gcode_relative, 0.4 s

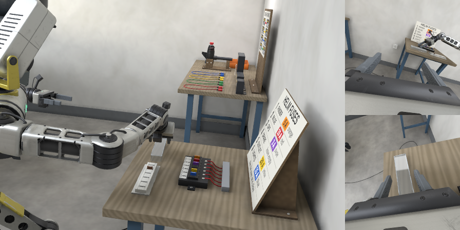R 589 17 52, 28 66 -70, 92 -40 -1, 60. L 253 411 104, 89 -45 -7, -44 -89 8, 110. Base. Camera 172 -1259 572, 33 90 -30, 95 -32 7

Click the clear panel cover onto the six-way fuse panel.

T1 G91 G1 X-0.1 Y0.0 Z-23.0
